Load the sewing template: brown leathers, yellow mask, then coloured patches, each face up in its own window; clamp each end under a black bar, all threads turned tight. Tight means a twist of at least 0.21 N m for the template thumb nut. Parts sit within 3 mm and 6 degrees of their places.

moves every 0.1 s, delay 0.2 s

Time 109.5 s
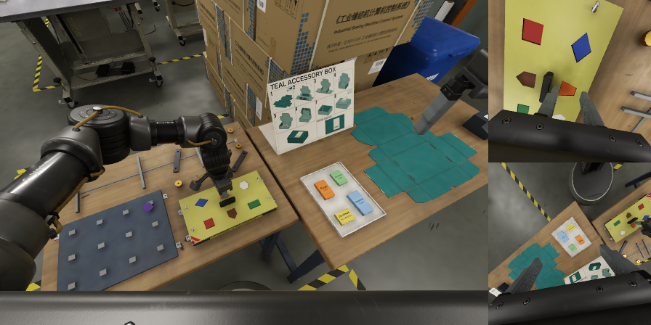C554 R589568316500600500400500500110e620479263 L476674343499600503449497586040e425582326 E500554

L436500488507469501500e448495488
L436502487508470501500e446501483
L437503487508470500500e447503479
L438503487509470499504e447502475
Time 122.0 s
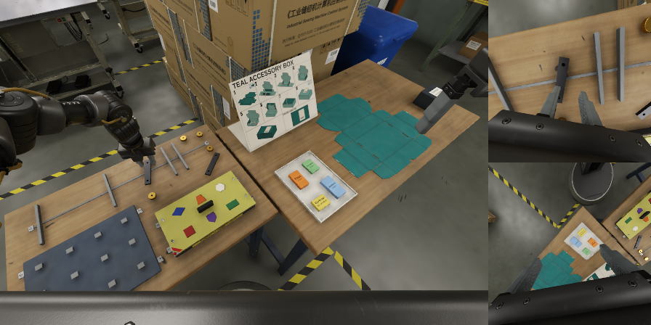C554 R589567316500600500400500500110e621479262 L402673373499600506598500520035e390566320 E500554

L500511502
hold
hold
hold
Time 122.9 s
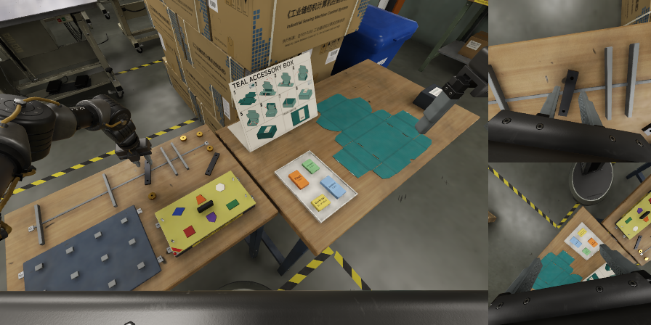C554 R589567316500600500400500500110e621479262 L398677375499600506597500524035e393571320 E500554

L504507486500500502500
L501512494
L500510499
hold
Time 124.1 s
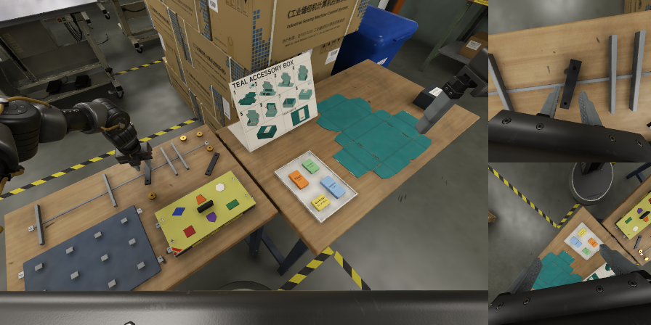C554 R589567316500600500400500500110e621479262 L400678370497600507597502524035e389570319 E500554

L500514500
L500506501
L500502500
hold
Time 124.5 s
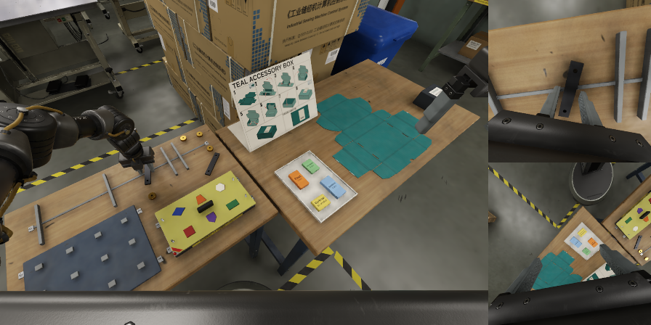C554 R589567316500600500400500500110e621479262 L399685371497600506597502524035e393576319 E500554

L500500500500500500476
L500499500
hold
hold
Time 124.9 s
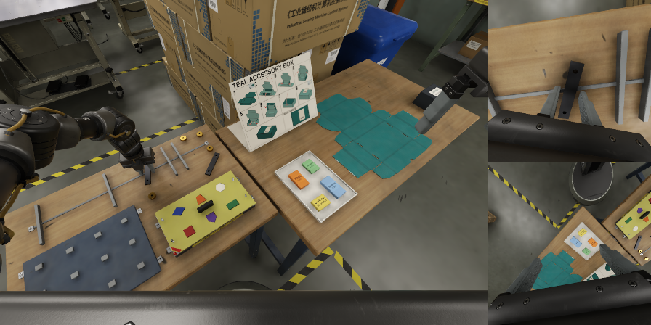C554 R589567316500600500400500500110e621479262 L399685371497600506597502524028e393576319 E500554

hold
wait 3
L500492500
L502485497500499500500
L509481485500496499500
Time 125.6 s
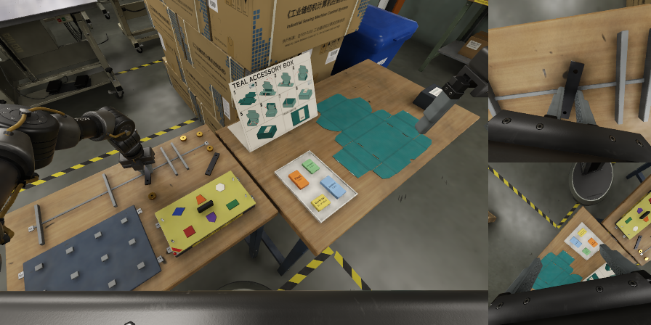C554 R589567316500600500400500500110e621479262 L399685371497600506597502524021e393576319 E500554

L518483471499494499500e477482492
L526485459499493499500e477484491
L530488452498492499500
L532490448498491498500
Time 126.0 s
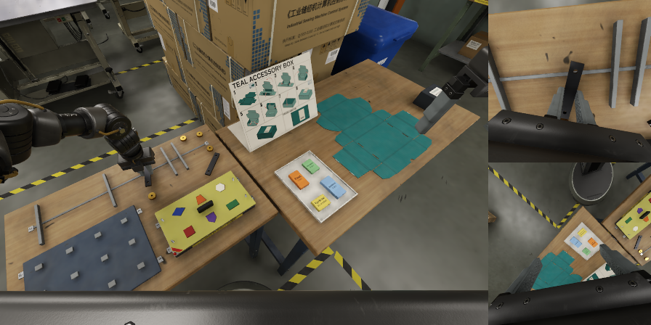C554 R589567316500600500400500500110e621479262 L404678363497600506596501530021e387570317 E500554

L533490449498491498500
L533490449498492498500
L533491449498492499500
L533493448498491499500e504503502
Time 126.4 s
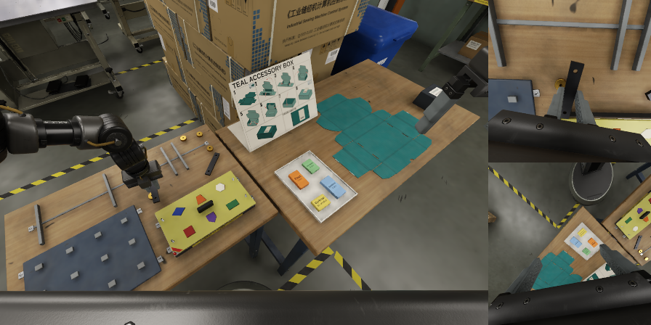C554 R589567316500600500400500500110e621479262 L417674343498600504591500541021e379567313 E500554

L534494449498491499500
L531496453498492499500
L525499460498493499500
L516505475498495499500
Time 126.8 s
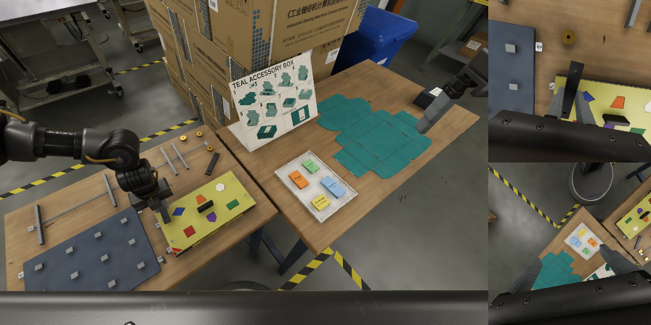C554 R589567316500600500400500500110e621479262 L430671323499600502586500551021e379569313 E500554

L507510489
L501508497499499500500
L500503499500499500500
hold
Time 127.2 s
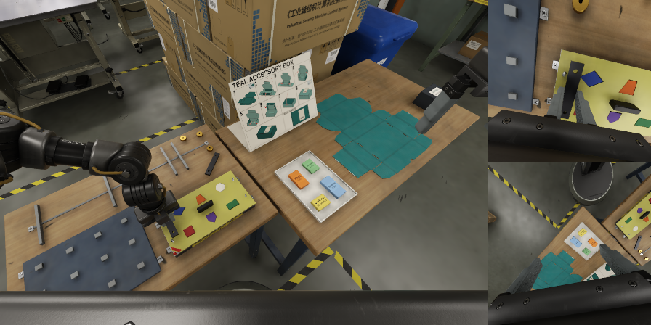C554 R589567316500600500400500500110e621479262 L436674314500600500583500556021e383573314 E500554

hold
hold
L500500499
L499500497
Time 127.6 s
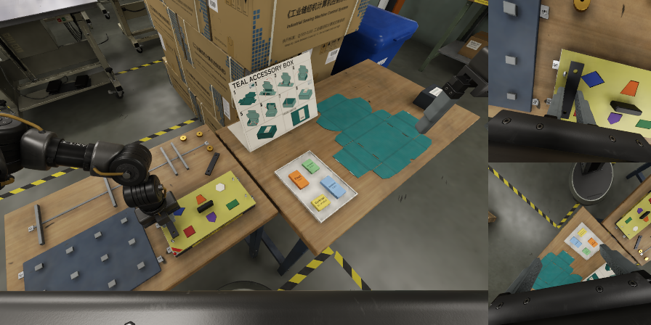C554 R589567316500600500400500500110e621479262 L436674314500600500582500557021e383574314 E500554

L498500495
L498500494
L499500494
L499500493
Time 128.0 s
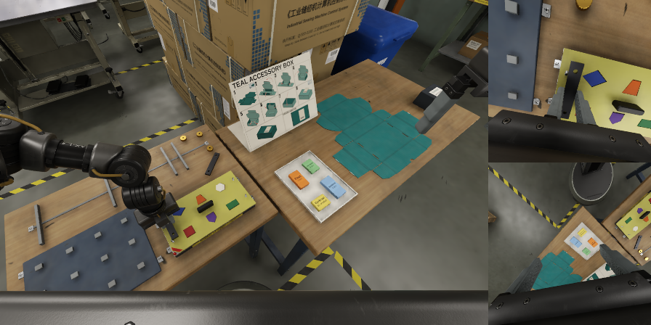C554 R589567316500600500400500500110e621479262 L436674312500600500582500557021e383574313 E500554

L498500494
L498500494
L499501495
L499503495
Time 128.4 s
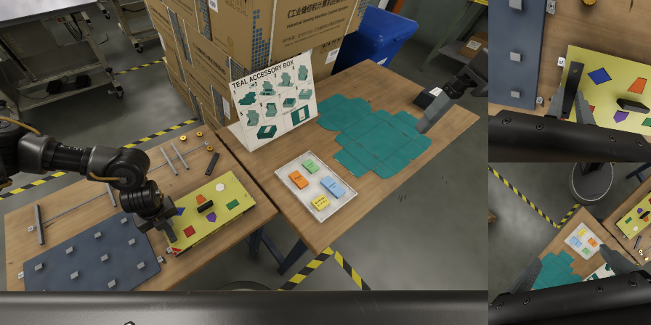C554 R589567316500600500400500500110e621479262 L435674310500600500582500557021e382575313 E500554

L499505497
L499506498
L500505500
L500505500
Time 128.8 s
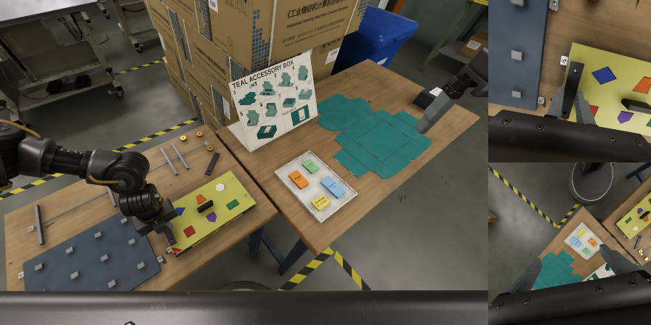C554 R589567316500600500400500500110e621479262 L435676308500600500582500557021e381576312 E500554

L500505500
L500506500500500500510
hold
hold
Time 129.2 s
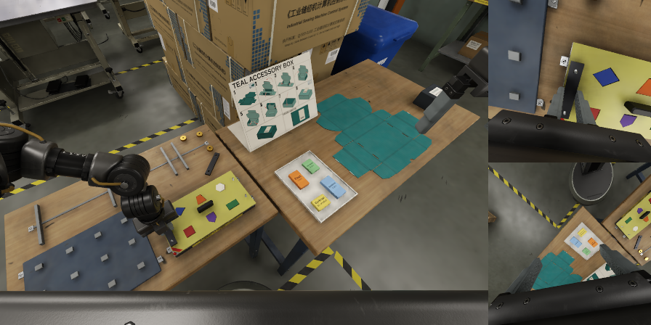C554 R589567316500600500400500500110e621479262 L435678308500600500582500557021e381578311 E500554

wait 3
R500499500 L500499500
R500494500e500493500 L500494500e501492501
R500485500e500485501 L500486499e501483501
R500477500e500478500 L500477500e501476501
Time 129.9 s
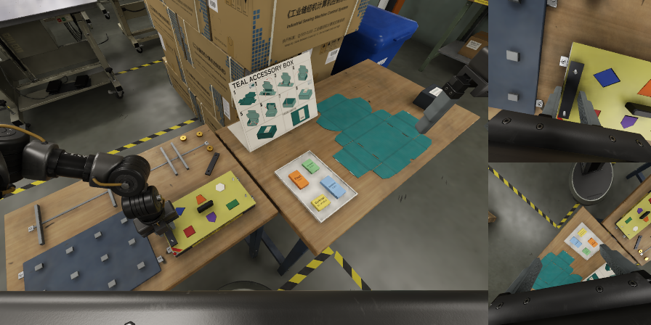C554 R589567316500600500400500500110e621479262 L435679308500600500582500557031e382578311 E500554

R500473499e499476498 L500473499e500474501
R500473499e499476498 L500473500e500475501
R500476500e499477499 L500476500e500477500
R500479500e500478500 L500479500e500479500
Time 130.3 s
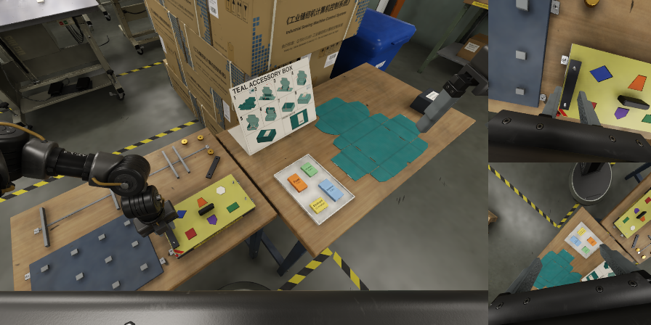C554 R589566316500600500400500500110e620478262 L435678308500600500582500557031e382577312 E500554

R500482500e501479502 L500482500e500481499
R500489500e502485503 L500488500e501486499
hold
hold
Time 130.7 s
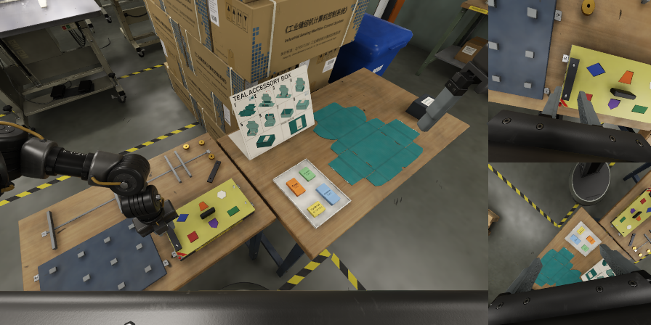C554 R589566316500600500400500500110e620478262 L435678308500600500582500557031e382577312 E500554

hold
L500500500
hold
B500500501
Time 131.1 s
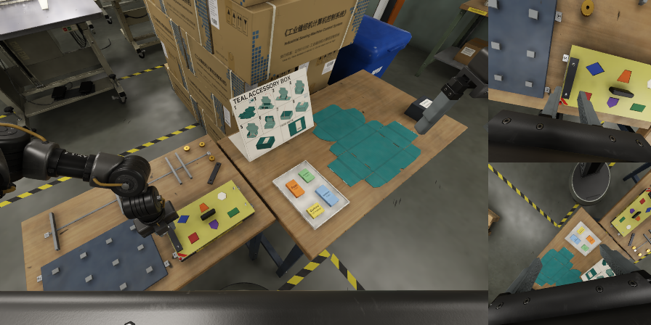C554 R589568316500600500400500500110e621479262 L435679308500600500582500557031e382578312 E500554

B502500506
B505500516
B508500527
R498500503 B510500538
L498501501 B513501548
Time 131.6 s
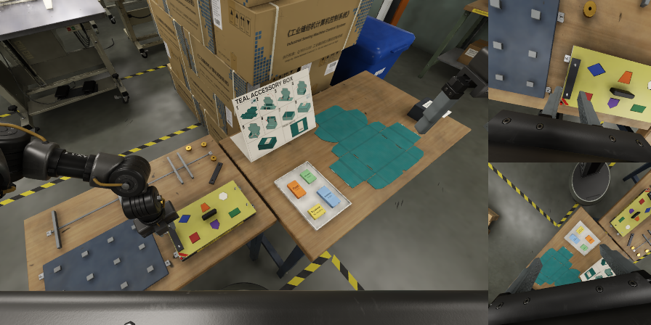C554 R589567316500600500400500500110e620479263 L435679309500600500582500557031e382578313 E500554

L498500500 B516501557
R498499501 B518501562
B520501568
R499500500 B521501574
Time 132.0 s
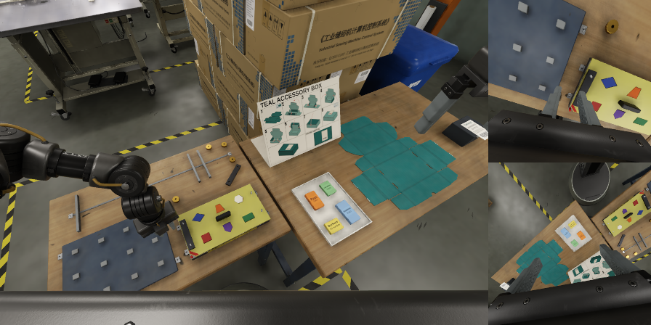C554 R589568316500600500400500500110e620479263 L434679308500600500582500557031e382578312 E500554

B522502578
L499500500 B523502581
R498499500 B524502581
B523502578
